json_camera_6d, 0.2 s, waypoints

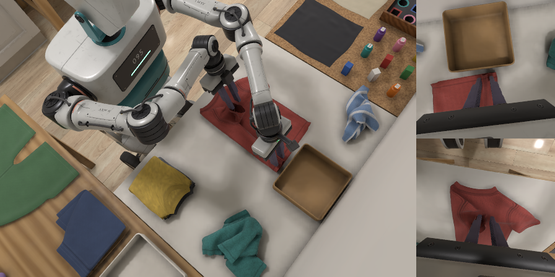R 88 -127 1147, 37 53 76, 64 -74 21, 24. L 222 64 1064, 28 47 83, -63 75 -21, 24. Base. Camera 1065, -10 -35 -93
{"right": {"position": [0.088, -0.127, 1.147], "rotation": [-0.672, -0.406, 0.619, 0.638, -0.741, 0.207], "gripper": 0.024}, "left": {"position": [0.222, 0.064, 1.064], "rotation": [0.724, 0.464, -0.510, -0.628, 0.749, -0.210], "gripper": 0.024}, "base": [0.000, 0.000, 0.000]}

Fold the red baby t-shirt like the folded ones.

{"right": {"position": [0.094, -0.133, 1.149], "rotation": [-0.672, -0.406, 0.619, 0.638, -0.741, 0.207], "gripper": 0.024}, "left": {"position": [0.227, 0.059, 1.066], "rotation": [0.724, 0.465, -0.510, -0.629, 0.748, -0.210], "gripper": 0.024}, "base": [0.000, 0.000, 0.000]}
